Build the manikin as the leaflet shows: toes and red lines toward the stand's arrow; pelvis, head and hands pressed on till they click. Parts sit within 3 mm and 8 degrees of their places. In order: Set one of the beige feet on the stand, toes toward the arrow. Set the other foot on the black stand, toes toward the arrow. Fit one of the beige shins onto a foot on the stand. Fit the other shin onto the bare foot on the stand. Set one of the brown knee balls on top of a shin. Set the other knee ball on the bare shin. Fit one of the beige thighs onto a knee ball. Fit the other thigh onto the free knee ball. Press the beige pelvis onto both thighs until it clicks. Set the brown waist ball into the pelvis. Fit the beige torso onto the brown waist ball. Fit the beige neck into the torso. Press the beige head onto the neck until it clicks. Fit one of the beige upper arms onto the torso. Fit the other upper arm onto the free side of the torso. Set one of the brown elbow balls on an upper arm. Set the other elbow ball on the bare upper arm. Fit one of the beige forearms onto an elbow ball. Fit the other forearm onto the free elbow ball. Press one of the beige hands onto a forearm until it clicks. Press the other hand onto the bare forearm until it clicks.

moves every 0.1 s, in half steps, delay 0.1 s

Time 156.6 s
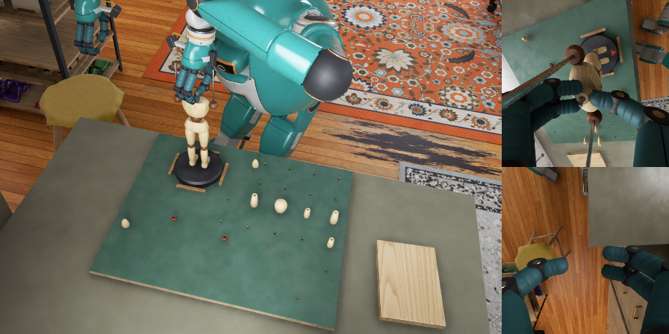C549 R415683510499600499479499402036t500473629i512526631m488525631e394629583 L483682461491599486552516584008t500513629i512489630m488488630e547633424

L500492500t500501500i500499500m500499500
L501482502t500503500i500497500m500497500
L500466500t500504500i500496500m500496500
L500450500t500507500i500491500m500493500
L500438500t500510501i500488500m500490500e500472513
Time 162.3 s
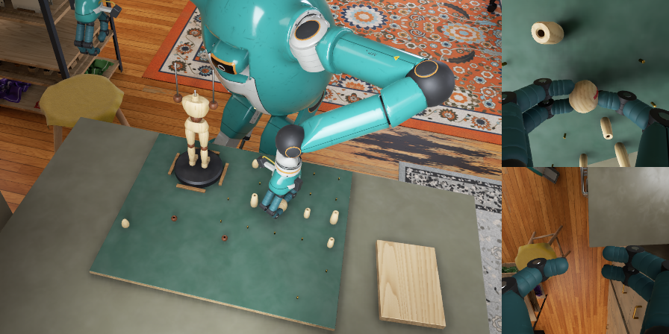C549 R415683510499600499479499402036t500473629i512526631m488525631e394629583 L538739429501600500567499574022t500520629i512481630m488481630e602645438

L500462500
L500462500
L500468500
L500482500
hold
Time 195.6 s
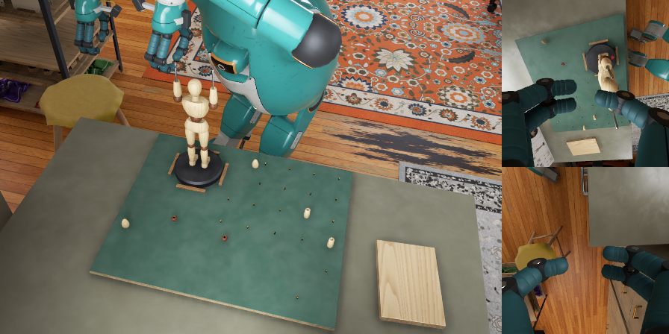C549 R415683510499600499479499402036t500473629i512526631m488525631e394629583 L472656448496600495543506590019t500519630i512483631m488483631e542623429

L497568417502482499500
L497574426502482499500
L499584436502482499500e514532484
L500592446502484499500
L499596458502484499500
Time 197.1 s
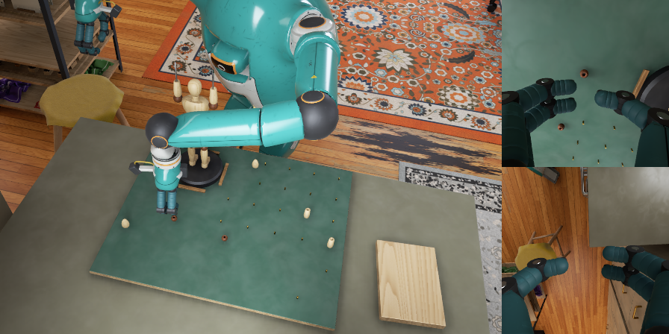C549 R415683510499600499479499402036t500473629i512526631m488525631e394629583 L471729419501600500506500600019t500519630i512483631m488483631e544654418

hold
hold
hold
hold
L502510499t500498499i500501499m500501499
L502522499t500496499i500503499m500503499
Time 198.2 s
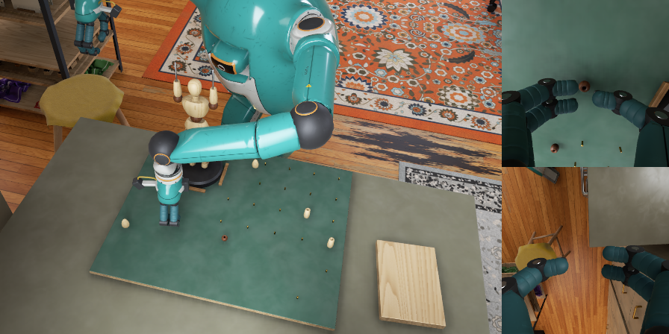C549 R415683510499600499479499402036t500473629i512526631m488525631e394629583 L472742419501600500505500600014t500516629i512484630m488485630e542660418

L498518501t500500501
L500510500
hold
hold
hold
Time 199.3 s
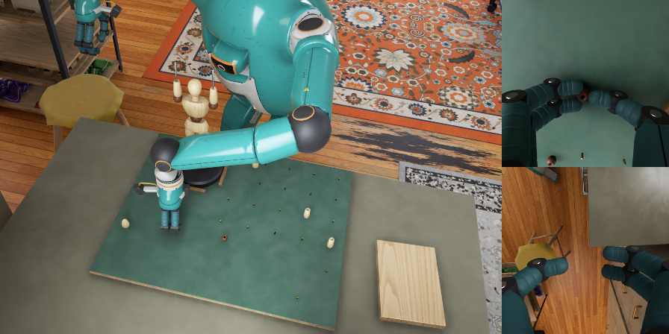C549 R415683510499600499479499402036t500473629i512526631m488525631e394629583 L472745419501600500505500600004t500511630i512490631m488490632e542662418

Lt500498497i500502498m500503497
Lt500496497
Lt500496498i500503499m500503499
hold
Lt500497499m500503499
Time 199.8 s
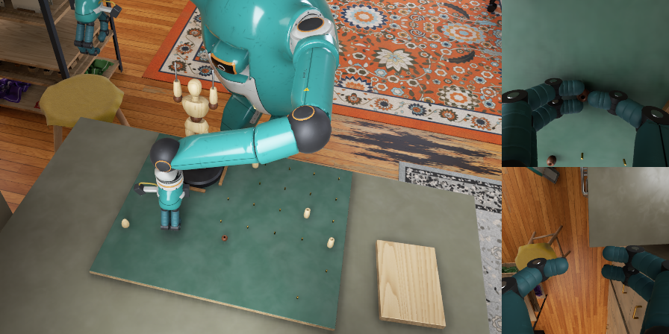C549 R415683510499600499479499402036t500473629i512526631m488525631e394629583 L472745419501600500505500600003t500511628i512491630m488491630e542662418

hold
hold
L500496500m500504499
L500488500
L503476501500502500500
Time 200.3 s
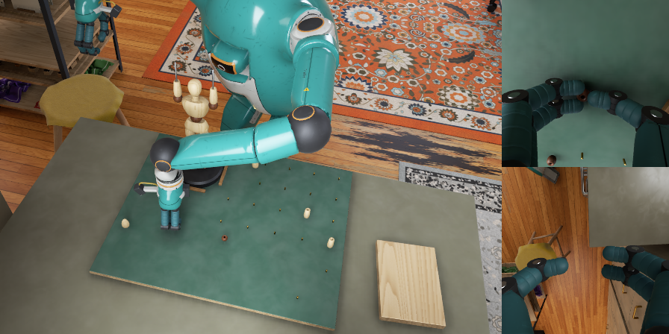C549 R415683510499600499479499402036t500473629i512526631m488525631e394629583 L472745419501600500505500600003t500511629i512491630m488491630e542661418

L506464504500506500500e512474501
L519446506500508500500
L534432505500510500500
L546422506500512500500
L555414508500512500500t500496498i500503498m500504498
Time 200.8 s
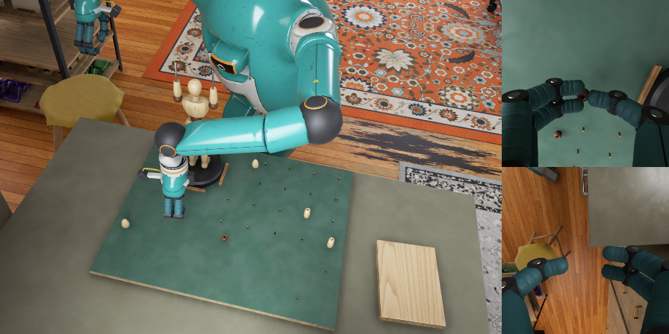C549 R415683510499600499479499402036t500473629i512526631m488525631e394629583 L477730420500600500512500599003t500511629i512491630m488491631e551652418

L557412512500512500500
L556410515500514500500
L554410518500514500500e556458519
L549408523500514500500
L541408529499514498500
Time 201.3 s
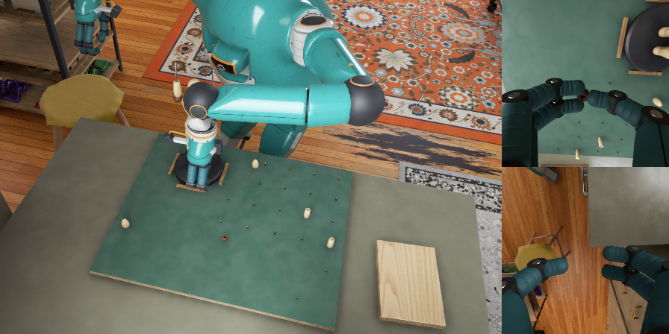C549 R415683510499600499479499402036t500473629i512526631m488525631e394629583 L492705424499600499524501597002t500511629i512491630m488491631e569641422

L535406534499514498500
L527406540502516499500
L517408547502516499500
L506410553499514498500
L497412557499514498500e478462509
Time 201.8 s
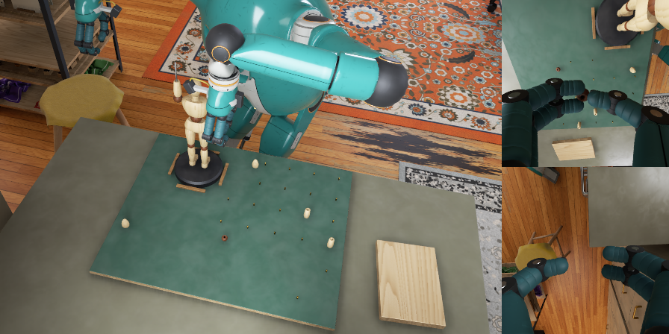C549 R415683510499600499479499402036t500473629i512526631m488525631e394629583 L500679435498600499538502593002t500511629i512491630m488491631e572634426

L490416561500514500500
L485420563500514500500
L481430561500512500500
L480446554500510500500
L486470543500510500500
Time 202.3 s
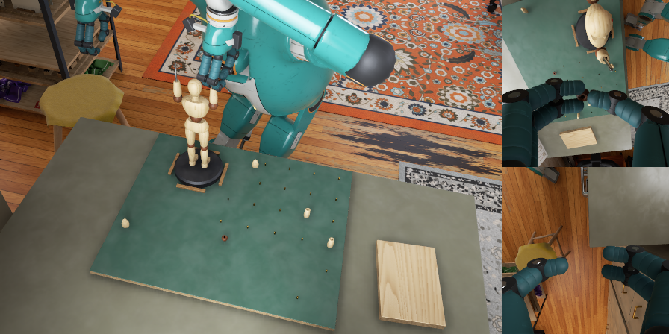C549 R415683510499600499479499402036t500473629i512526631m488525631e394629583 L496658452498600498549503587002t500511629i512491630m488491631e562624428

L493492530500508500500
L498500514
L499500503500502500500
hold
hold
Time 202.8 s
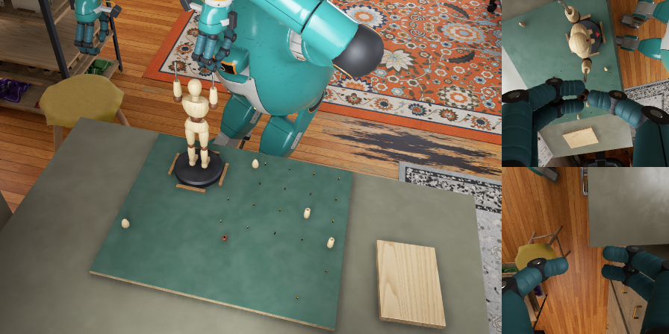C549 R415683510499600499479499402036t500473629i512526631m488525631e394629583 L495655457498600497553503584002t500511629i512491630m488491631e559622429

L500502500
L496504502
L496508504497500499500
L496510504
L495510503e499494503
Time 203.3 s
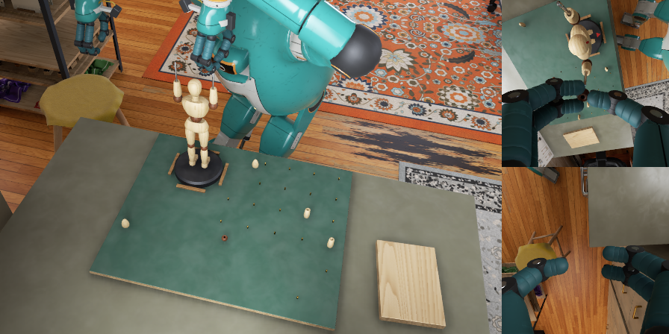C549 R415683510499600499479499402036t500473629i512526631m488525631e394629583 L494657458498600496553504584002t500511629i512491630m488491631e558623429

L498508501e501496502
L500508500
L500508500
L500506500
L500508500
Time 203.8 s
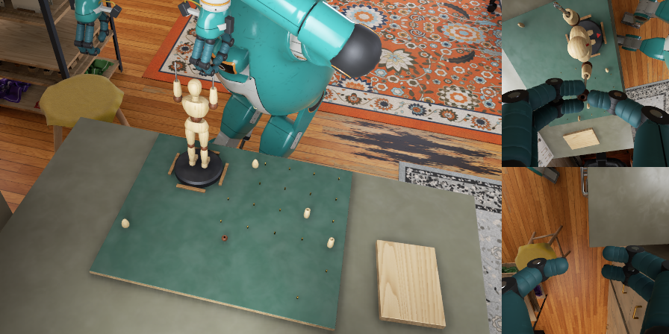C549 R415683510499600499479499402036t500473629i512526631m488525631e394629583 L494659458498600496553504584002t500511629i512491630m488491631e558623429

L501508502
L501508502
L499508503
hold
L500502500
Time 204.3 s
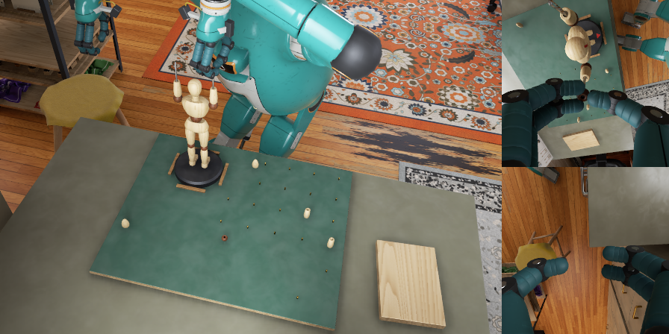C549 R415683510499600499479499402036t500473629i512526631m488525631e394629583 L494661459498600496553504584002t500511629i512491630m488491631e558623428

hold
hold
L500512500
L500526500
L500536500
L500540500
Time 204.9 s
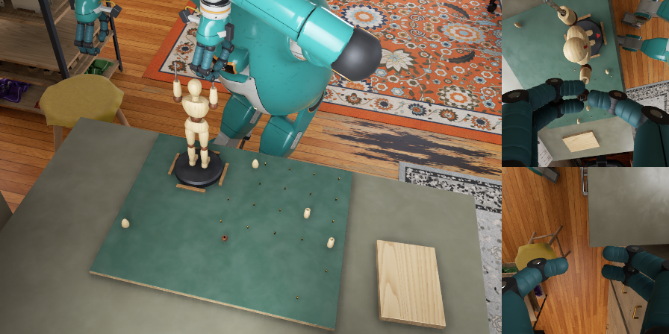C549 R415683510499600499479499402036t500473629i512526631m488525631e394629583 L494665459498600496554504584002t500511629i512491630m488491631e559625427

L502534499
L500524500
L500512500
hold
hold
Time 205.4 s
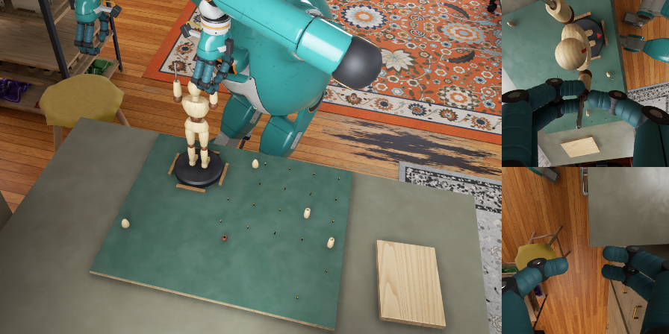C549 R415683510499600499479499402036t500473629i512526631m488525631e394629583 L494671459498600496554504584002t500511629i512491630m488491631e559627426

hold
L500498500t500498499i500501499m500501498
L500490500t500502500i500497500m500497499
L500480500t500505501i500494501m500494500e499488507
L500466500t500506501i500493501m500494501e498482510
L500450500
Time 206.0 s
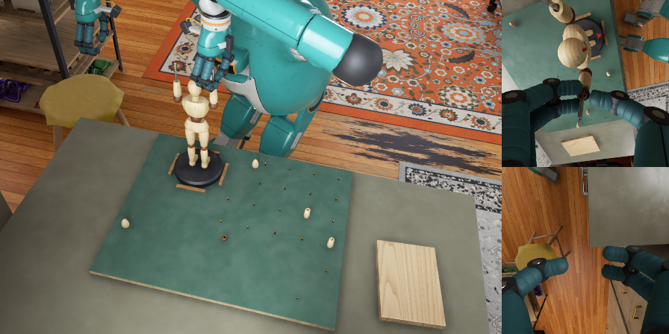C549 R415683510499600499479499402036t500473629i512526631m488525631e394629583 L494667459498600496554504584011t500515629i512486631m488486631e559625427

L498440501t500502500i500498500m500498500
L500440496499498498500
L505454475499494498500
L509478451502490499500
L511520437502488499500
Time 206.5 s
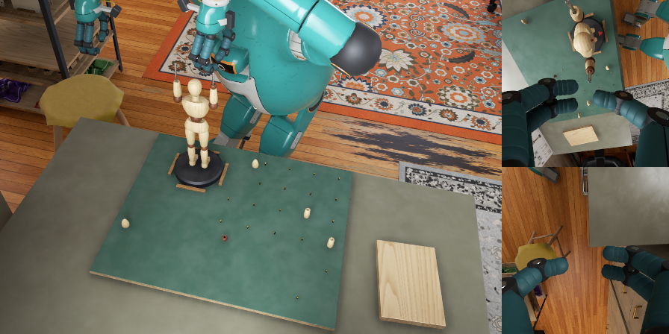C549 R415683510499600499479499402036t500473629i512526631m488525631e395629583 L494654455499600496551504586015t500517629i512484631m488485631e558622429

L512558429500490500500e539532489
L511576432500490500500e544536489
L511578437500490500500e538536490
L512584438502490499500e533538490
L511584441502490499500e530532494
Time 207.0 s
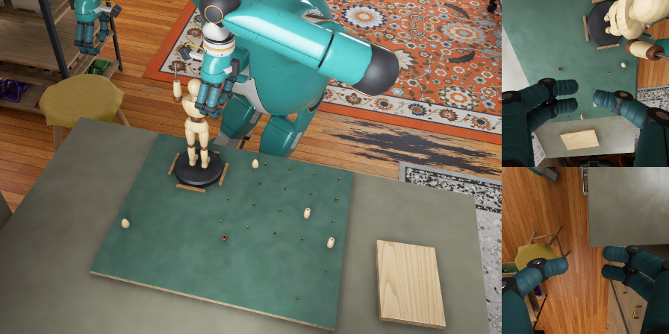C549 R415683510499600499479499402036t500473629i512526631m488525631e394629583 L498674435500600498541502591015t500517629i512484631m488484631e570633426

L509584442500490500500
L510584444500492500500
L511586445500492500500
L511586445500490500500
L509588446500490500500
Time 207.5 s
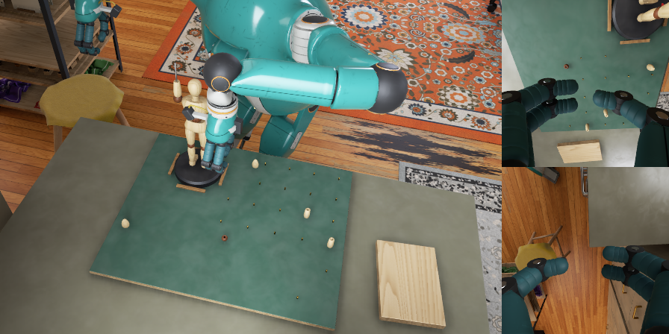C549 R415683510499600499479499402036t500473629i512526631m488525631e394629583 L501698419501600499533500594015t500517629i512484631m488484631e575641424

L509588451500490500500
L506590454500492500500e499522494
L506592459500492500500e496522493
L505584469498492501500e494526492
L505574479500492500500e492522493
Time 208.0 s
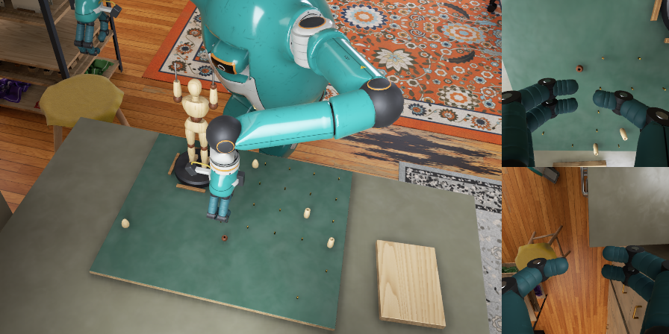C549 R415683510499600499479499402036t500473629i512526631m488525631e394629583 L503720408502600500525500597015t500517629i512484631m488484631e574647422

L503558487
L499538494498498501500
L500522500
hold
L500500500
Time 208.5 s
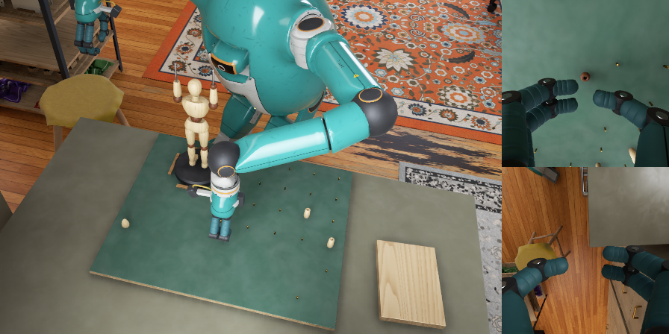C549 R415683510499600499479499402036t500473629i512526631m488525631e394629583 L503732406502600499522500597015t500517629i512484631m488484631e572651421

hold
L500502500
L500510500501498502500
L498520501
L498532501503500501500
L500538500
L500536500
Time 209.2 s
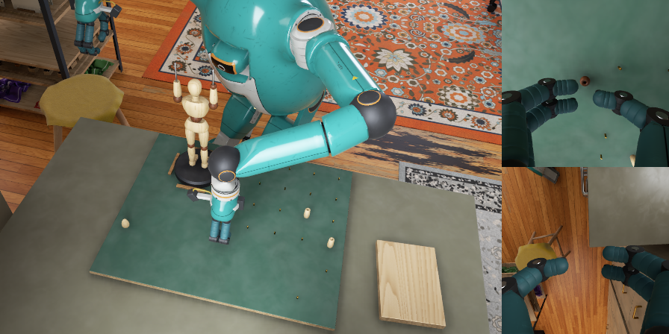C549 R415683510499600499479499402036t500473629i512526631m488525631e394629583 L503738406501600501522499598015t500517629i512484631m488484631e571654420

L501534502
L500526500
L500518500
hold
L500502500
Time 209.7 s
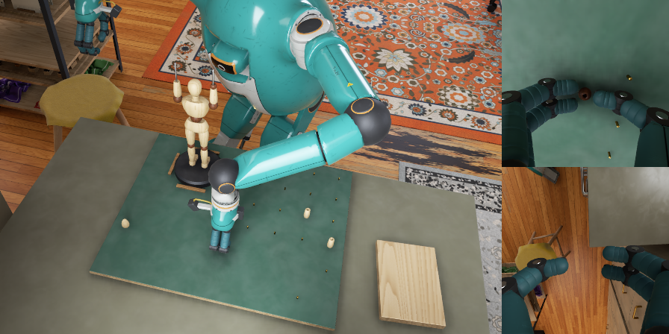C549 R415683510499600499479499402036t500473629i512526631m488525631e394629583 L503745406501600501522499598015t500517629i512484631m488484631e570657419

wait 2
Lt500494500i500505500m500505500
hold
Li500505500m500505500
Lt500497500i500505500m500505500
Lt500502500i500506500m500501500
